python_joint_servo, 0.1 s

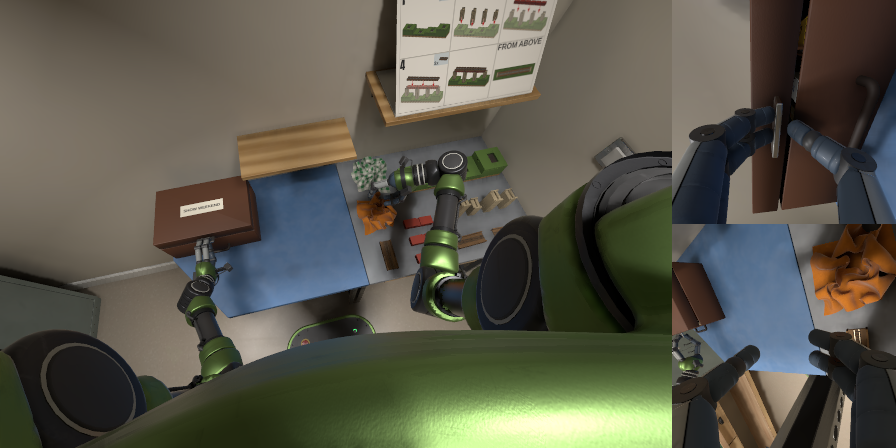R joints 29 5 90 70 -105 90, 488 -258 251, 13 48 -87, -22 -84 -50, 46, tips 0 -32 145, 12 31 147, -12 31 147. L joints 27 -11 75 33 -33 -50, 518 340 121, 98 0 -18, -18 0 -98, 11, tips 0 12 144, 12 -16 147, -12 -16 147. Torso joints 845. Base. Camera 89 -16 1027, 40 -10 -91, -24 -97 0
right.servo_j([0.510, 0.091, 1.571, 1.229, -1.835, 1.567])
right.gripper.move(0.046)
right.move_thumb(0.000, -0.032, 0.145)
right.move_index(0.012, 0.031, 0.147)
right.move_middle(-0.012, 0.031, 0.147)
left.servo_j([0.478, -0.187, 1.316, 0.568, -0.572, -0.873])
left.gripper.move(0.011)
left.move_thumb(0.000, 0.012, 0.144)
left.move_index(0.012, -0.016, 0.147)
left.move_middle(-0.012, -0.016, 0.147)
torso.move(0.845)
base.move(0.000, 0.000, 0.000)

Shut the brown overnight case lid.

right.servo_j([0.508, 0.092, 1.571, 1.229, -1.834, 1.569])
right.gripper.move(0.047)
left.servo_j([0.473, -0.175, 1.287, 0.567, -0.561, -0.874])
left.gripper.move(0.000)
left.move_index(0.012, -0.009, 0.145)
left.move_middle(-0.012, -0.009, 0.145)
